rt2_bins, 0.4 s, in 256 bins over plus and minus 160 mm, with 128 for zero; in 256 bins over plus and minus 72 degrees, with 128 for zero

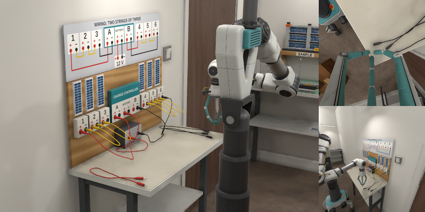R 304 -490 892, 0 1 -100, 54 -84 -1, 12, tips 0 -13 199, 10 6 199, -11 6 200. Base. Camera -625 1631 1631, 49 -83 -27, -86 -51 0

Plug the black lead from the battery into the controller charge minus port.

0 136 119 118 128 128 80 236 128 128 128 128 128 128 128 128 128 128 128 128
